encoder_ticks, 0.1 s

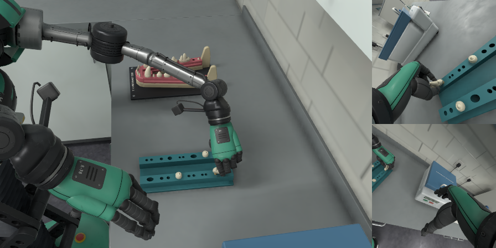R joints 69 70 -32 123 -105 98 -138, 427 -278 323, 0 0 -100, 100 0 0, 96, tips 15 -12 123, 21 106 124, 4 106 125, -13 107 122, -28 104 102. L joints 77 16 -77 48 100 -57 -63, 633 28 52, 17 2 -98, -15 99 0, 4, tips 15 -33 124, 16 -60 126, 7 -44 72, -10 -40 63, -21 -39 57. Torso joints 331. Camera 537 -549 800, -1 70 -71, 100 4 3
2830,2847,1685,3450,851,3165,480,96,15,-12,123,21,106,124,4,106,125,-13,107,122,-28,104,102,2920,2226,1171,2590,3182,1404,1335,4,15,-33,124,16,-60,126,7,-44,72,-10,-40,63,-21,-39,57,331

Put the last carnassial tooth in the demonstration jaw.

2830,2847,1685,3450,850,3165,481,96,15,-12,123,21,106,124,4,106,125,-13,107,122,-28,104,102,2957,2271,1147,2659,3192,1399,1394,0,16,-38,123,16,-54,124,7,-44,69,-10,-40,61,-21,-39,55,331
